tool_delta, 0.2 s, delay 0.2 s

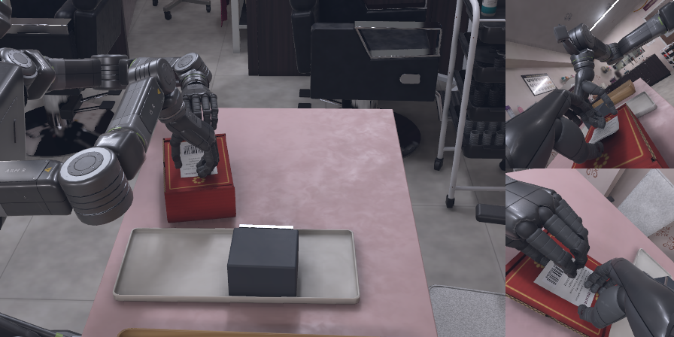R -152 815 1298, -24 97 6, 97 23 11, 29, tips 15 25 125, 21 69 126, 4 69 125, -12 70 122, -27 72 109. L -146 796 1373, 9 67 -74, -9 74 67, 45, tips 14 -16 125, 21 -75 125, 4 -75 125, -12 -76 122, -28 -78 110. Base. Camera 908, -1 54 84, 100 3 0

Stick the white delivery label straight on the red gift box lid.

R499501507502500500508t500500500i500508501m500508503l500500500 L499495501500500500498t501497500i500500500m500500500r500500500l500500500 B500500500
